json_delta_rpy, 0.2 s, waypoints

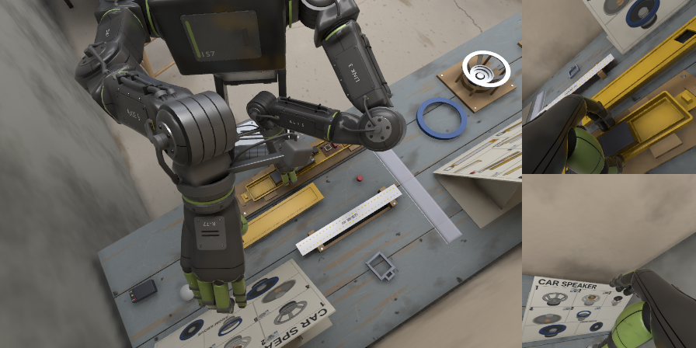R 610 59 462, 0 0 -100, 100 0 0, 96, tips 15 -12 123, 21 106 124, 4 106 125, -13 107 122, -28 104 102. L 309 120 39, 2 0 -100, -86 -50 -2, 43, tips 15 -18 124, 24 -75 126, 6 -76 125, -10 -40 60, -22 -40 54. Base. Camera 675 134 951, -37 -8 -93, 1 100 -8

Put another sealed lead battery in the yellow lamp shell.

{"right": {"position": {"x": 0.0, "y": 0.1, "z": 0.0}, "rotation": {"roll": 0.0, "pitch": 0.0, "yaw": 0.1}, "thumb": {"thumb_x": -0.1, "thumb_y": 0.0, "thumb_z": 0.0}}, "left": {"position": {"x": 0.5, "y": 0.0, "z": 2.0}, "thumb": {"thumb_x": 0.2, "thumb_y": 0.1, "thumb_z": 0.0}, "index": {"index_x": 0.0, "index_y": 0.3, "index_z": 0.0}, "middle": {"middle_x": 0.0, "middle_y": 0.3, "middle_z": 0.0}, "ring": {"ring_x": -0.1, "ring_y": -0.2, "ring_z": 2.2}, "little": {"little_x": 0.9, "little_y": 1.8, "little_z": 3.2}}}
